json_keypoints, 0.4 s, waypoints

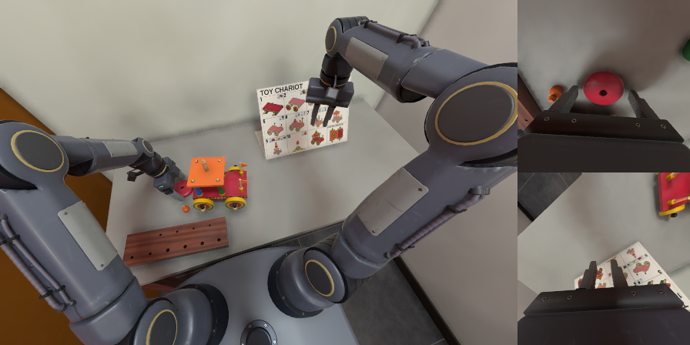R 431 -334 273, 0 0 -100, 49 87 0, 26. L 492 153 23, -3 -26 -97, 99 -10 0, 94. Base. Camera 42 -21 670, 54 -17 -82, -29 -96 0
{"right": {"points": [430.1, -333.6, 392.5, 419.4, -353.5, 272.5, 441.7, -313.6, 272.6]}, "left": {"points": [495.4, 183.7, 138.8, 548.7, 147.0, 22.7, 434.9, 158.5, 23.1]}, "base": [0.0, 0.0, 0.000]}

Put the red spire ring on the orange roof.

{"right": {"points": [429.3, -333.3, 391.8, 418.6, -353.3, 271.7, 440.9, -313.4, 271.8]}, "left": {"points": [494.9, 183.7, 132.0, 548.3, 146.9, 16.0, 434.4, 158.4, 16.4]}}
